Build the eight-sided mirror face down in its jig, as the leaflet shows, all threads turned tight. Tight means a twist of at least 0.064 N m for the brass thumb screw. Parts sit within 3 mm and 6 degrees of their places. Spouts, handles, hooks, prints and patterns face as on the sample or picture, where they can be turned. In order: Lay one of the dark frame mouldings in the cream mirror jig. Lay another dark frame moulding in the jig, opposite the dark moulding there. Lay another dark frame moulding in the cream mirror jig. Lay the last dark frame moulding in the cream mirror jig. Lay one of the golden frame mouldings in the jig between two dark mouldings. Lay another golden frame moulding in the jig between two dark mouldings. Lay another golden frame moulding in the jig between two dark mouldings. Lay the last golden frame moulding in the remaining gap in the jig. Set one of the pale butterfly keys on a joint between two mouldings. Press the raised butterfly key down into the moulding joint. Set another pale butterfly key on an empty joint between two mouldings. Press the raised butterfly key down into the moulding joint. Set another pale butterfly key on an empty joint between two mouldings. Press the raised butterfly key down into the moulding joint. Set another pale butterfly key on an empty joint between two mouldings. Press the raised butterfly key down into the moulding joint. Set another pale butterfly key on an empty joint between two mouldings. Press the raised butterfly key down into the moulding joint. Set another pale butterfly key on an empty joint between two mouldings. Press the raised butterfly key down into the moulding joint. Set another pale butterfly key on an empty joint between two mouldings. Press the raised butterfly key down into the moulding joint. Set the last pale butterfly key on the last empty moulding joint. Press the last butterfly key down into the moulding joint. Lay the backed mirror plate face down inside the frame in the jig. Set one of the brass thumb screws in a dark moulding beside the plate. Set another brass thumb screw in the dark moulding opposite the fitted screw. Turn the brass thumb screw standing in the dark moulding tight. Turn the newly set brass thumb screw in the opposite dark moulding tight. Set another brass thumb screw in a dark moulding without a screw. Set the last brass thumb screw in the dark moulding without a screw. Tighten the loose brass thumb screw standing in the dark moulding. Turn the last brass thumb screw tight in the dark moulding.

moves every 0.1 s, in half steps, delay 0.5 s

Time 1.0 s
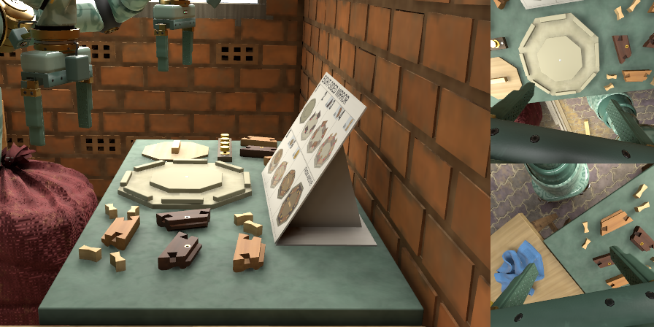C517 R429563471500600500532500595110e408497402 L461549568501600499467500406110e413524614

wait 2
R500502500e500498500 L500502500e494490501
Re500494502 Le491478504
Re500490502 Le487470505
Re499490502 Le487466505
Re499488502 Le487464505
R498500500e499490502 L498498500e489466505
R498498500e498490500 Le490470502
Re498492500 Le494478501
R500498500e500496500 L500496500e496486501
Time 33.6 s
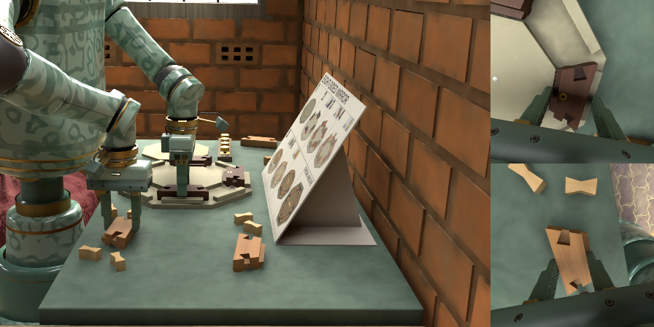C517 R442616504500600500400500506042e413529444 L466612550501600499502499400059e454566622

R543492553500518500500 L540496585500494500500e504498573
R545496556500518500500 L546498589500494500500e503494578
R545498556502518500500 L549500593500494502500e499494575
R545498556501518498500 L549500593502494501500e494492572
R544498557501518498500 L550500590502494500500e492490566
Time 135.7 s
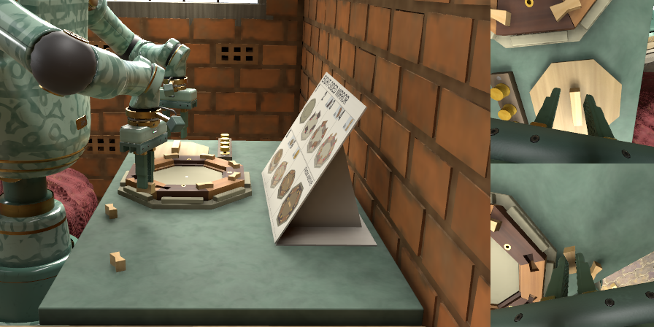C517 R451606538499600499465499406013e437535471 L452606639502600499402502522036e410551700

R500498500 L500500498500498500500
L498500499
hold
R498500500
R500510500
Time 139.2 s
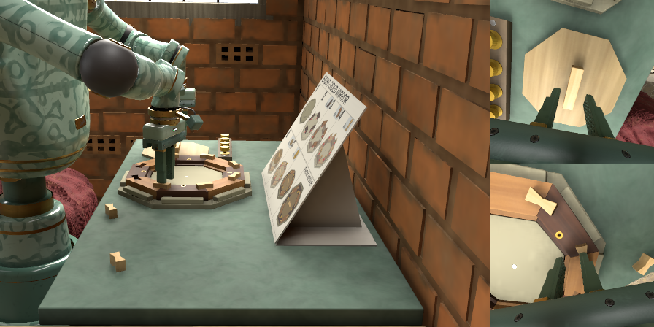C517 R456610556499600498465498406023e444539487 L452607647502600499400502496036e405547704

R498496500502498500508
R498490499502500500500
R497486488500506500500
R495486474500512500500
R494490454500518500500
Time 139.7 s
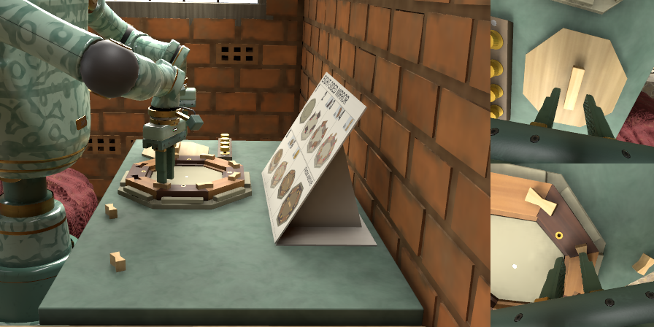C517 R456610555500600499465499406023e444539486 L452607647502600499400502496036e405546704

R491492434500520500500
R489496416500522500500
R488498404500524500500
R486500396498524500500
R485500394498522500500
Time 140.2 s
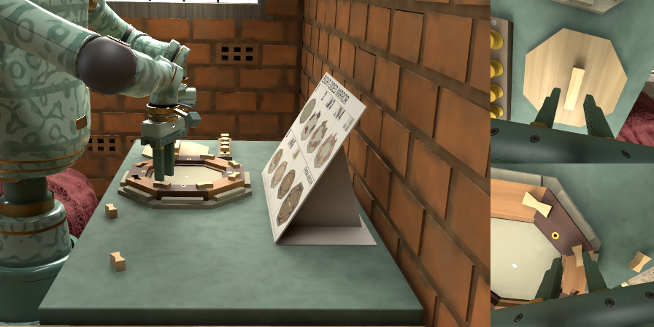C517 R456608552500600500460500409031e442536480 L452607647502600499400502496036e405546704

R485500394500522500500
R488500396500524500500
R488500396498522500500
R487500394498522500500
R487500394500524500500
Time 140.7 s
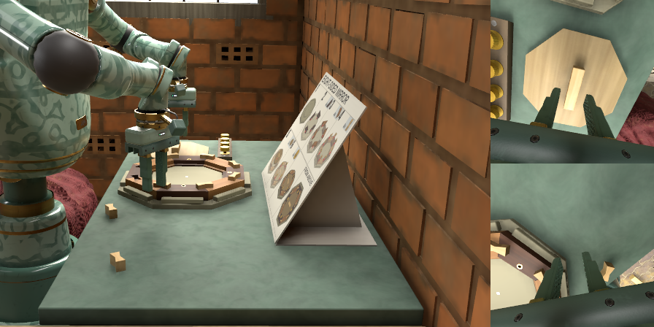C517 R453607528500600500441500419031e427532459 L452607647502600499400502496036e405546704

R487500394500524500500
R487506400500524500500
R489510410498522500500
R492512428498520500500
R495512448500516500500
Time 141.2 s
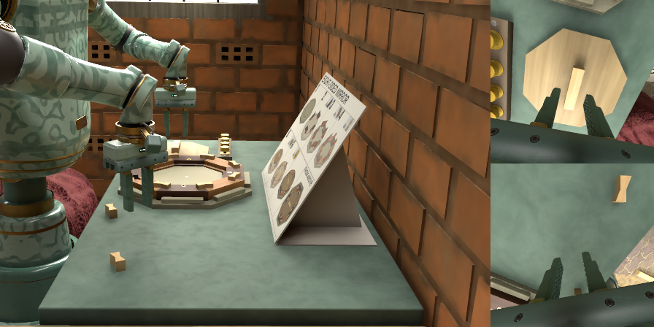C517 R449607500500600500426500433031e405527444 L452607647502600499400502496036e405546704

R497508472500510500500
R498504490
hold
hold
R500514500
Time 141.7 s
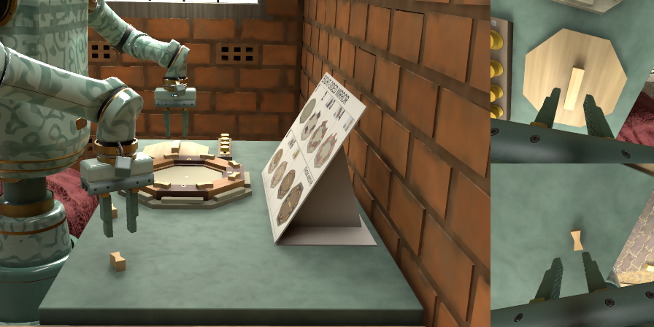C517 R447609476500600500414500449031e391523439 L452607647502600499400502496036e405546704

R500530500
R500536500
R500532502
R500524500
R500514500
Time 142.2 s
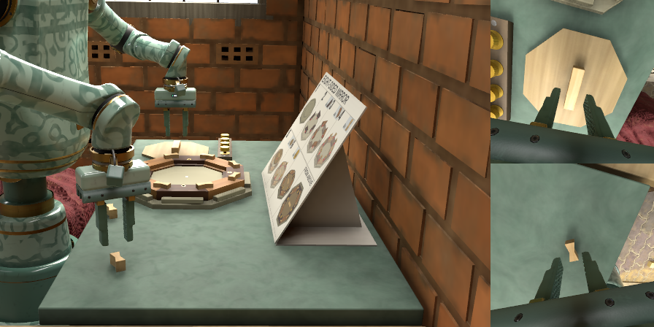C517 R446611474500600500412500452031e391523439 L452607647502600499400502496036e405546704

R500506500
R500502500
hold
hold
R500498500500500500469
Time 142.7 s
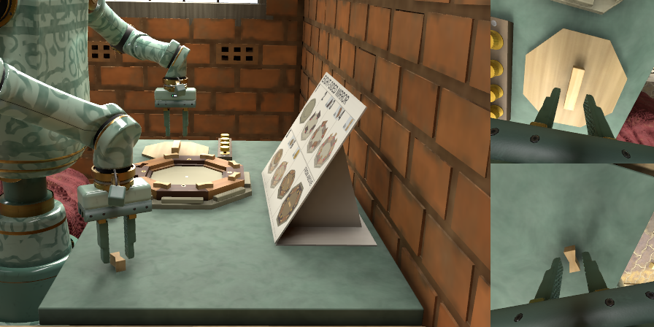C517 R446619474500600500412499452031e394526440 L452607647502600499400502496036e405546704

hold
hold
R498500500
R498498500
R498484500
R500468502
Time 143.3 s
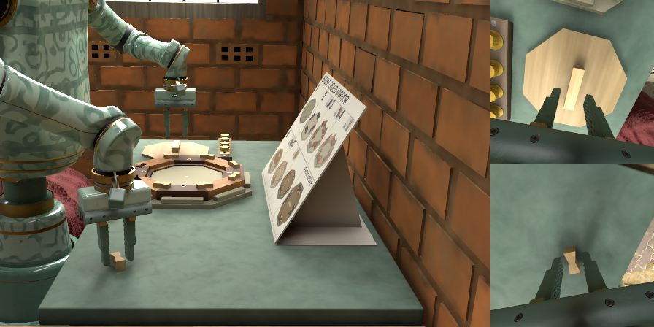C517 R446619474500600500412499452013e394527440 L452607647502600499400502496036e405546704

R499456511
R496452524500502500500
R495460547
R495470567500502500500
R491482585
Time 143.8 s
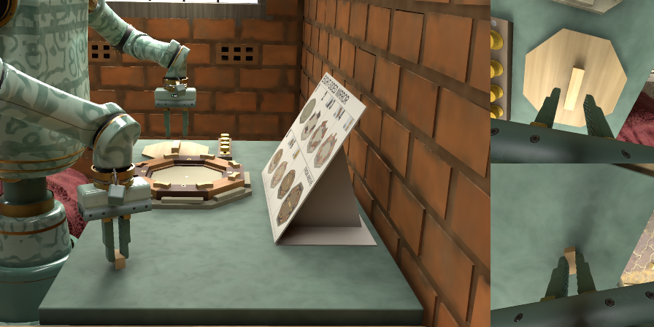C517 R446616474500600500412500452013e393525440 L452607647502600499400502496036e405546704

R489490596500502500500e559512520
R489498602e571516527
R490498606500502500500e575526536
R489500608e579530544
R490500606500502502500e582530553
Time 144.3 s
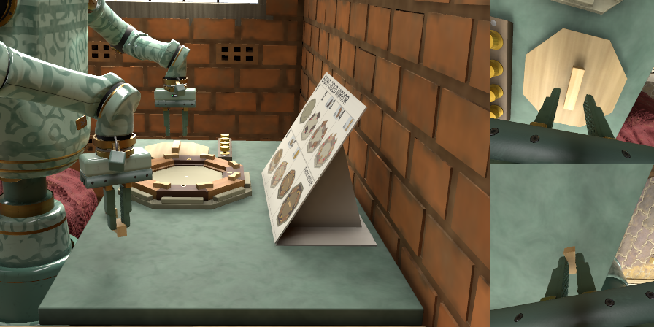C517 R445607488500600500412500453013e396525441 L452607647502600499400502496036e405546704

R490500606500502502500e582528562
R490498606502504500500e580526570
R490500606
R490500606
R490498606500502500500
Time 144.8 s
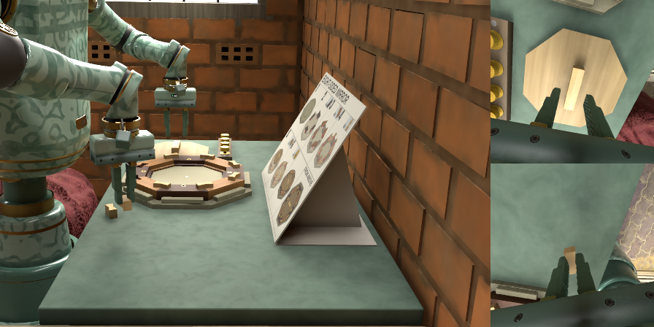C517 R443606516500600499411499455013e417531451 L452607647502600499400502496036e405546704

R490498606
R490500600500502500500
R490500591502502500500
R492498572502502501500
R495498553
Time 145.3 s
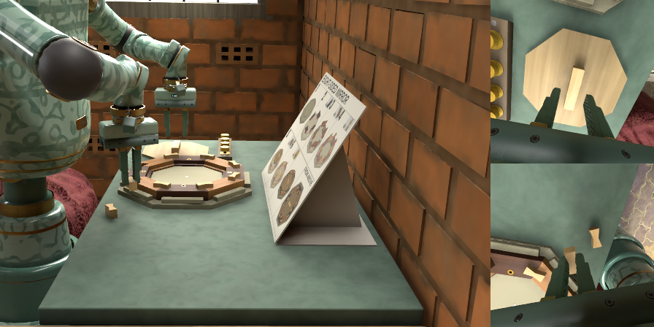C517 R440606544500600499410500457013e437537473 L452607647502600499400502496036e405546704

R497498528
R498500509
hold
hold
hold
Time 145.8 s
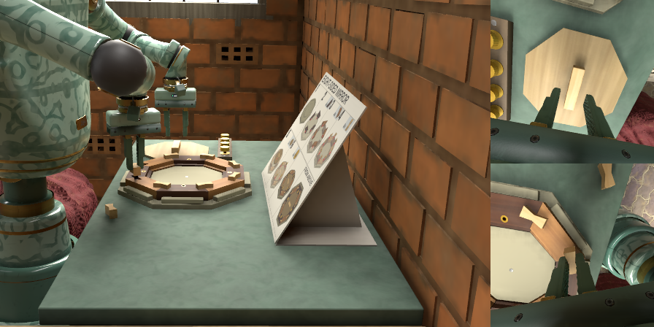C517 R438606565500600499409499458013e446539492 L452607647502600499400502496036e405546704

hold
R500510500
R499520502500500498500
R499520502
R500516500
R500512498
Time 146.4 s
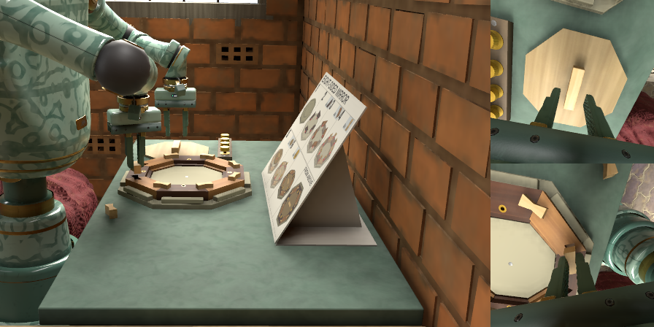C517 R438606567500600500409499458013e447540496 L452607647502600499400502496036e405546704

R500510500
R500508500
hold
hold
R500504500500500500510
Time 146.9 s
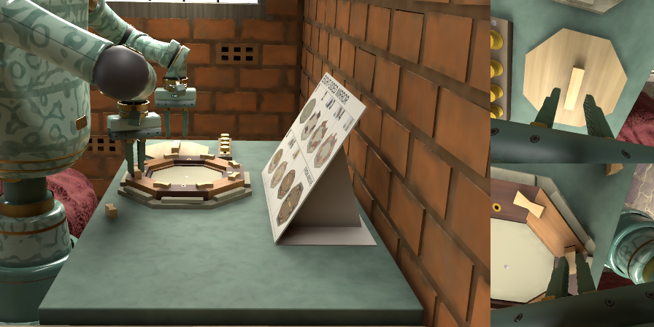C517 R438610567500600499409500458013e446543496 L452607647502600499400502496036e405546704

Re495510497
R500502500
R500494498
R498484499
R502476501
R515480509
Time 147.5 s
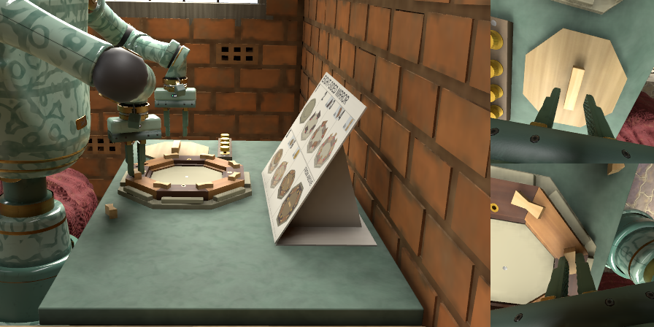C517 R438611568500600500409500458023e446544496 L452607647502600499400502496036e405546704

R524492512
R519504510
R507514504
R500522500
R498526499
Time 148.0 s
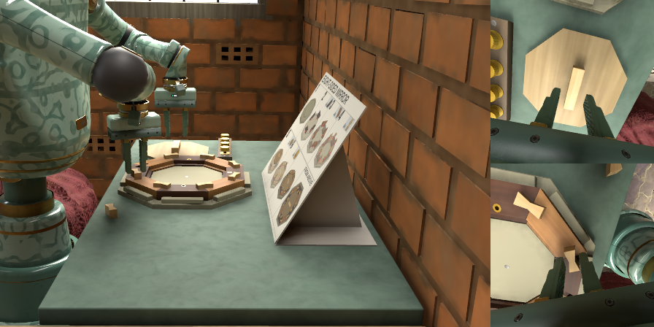C517 R438608568500600500409500458023e447541497 L452607647502600499400502496036e405546704

R498530500
R498528500
hold
hold
R498516499
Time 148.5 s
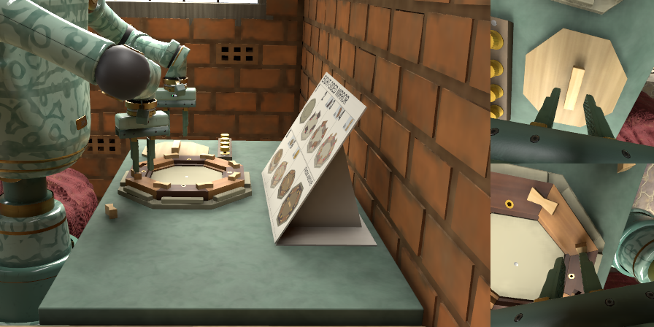C517 R442610569500600500409500458023e446543498 L452607647502600499400502496036e405546704

R498504499
R498502500
hold
hold
hold
